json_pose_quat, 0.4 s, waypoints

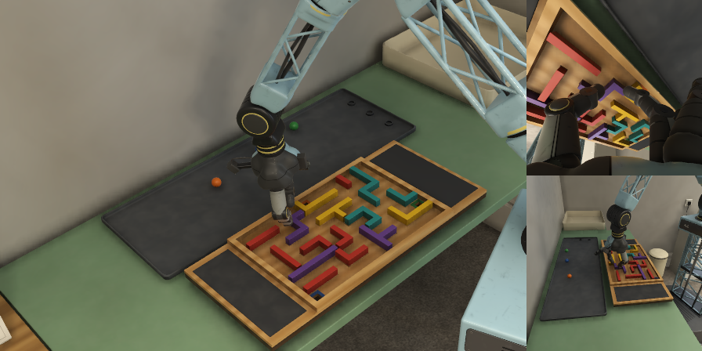R 651 -94 89, -8 -14 -99, 35 -93 11, 31, tips 0 -29 176, 30 125 157, 0 26 178, -30 123 159. Base. Camera -22 1083 1231, 42 -67 -61, -88 -48 -7
{"arm": {"position": [0.651, -0.094, 0.089], "rotation": [0.063, 0.981, 0.176, -0.053], "gripper": 0.031, "thumb": [0.000, -0.029, 0.176], "index": [0.030, 0.125, 0.157], "middle": [0.000, 0.026, 0.178], "ring": [-0.030, 0.123, 0.159]}, "base": [0.000, 0.000, 0.000]}

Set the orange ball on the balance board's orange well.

{"arm": {"position": [0.750, -0.130, 0.089], "rotation": [0.059, 0.870, 0.490, -0.005], "index": [0.030, 0.124, 0.157], "middle": [0.000, 0.025, 0.178], "ring": [-0.030, 0.125, 0.157]}}
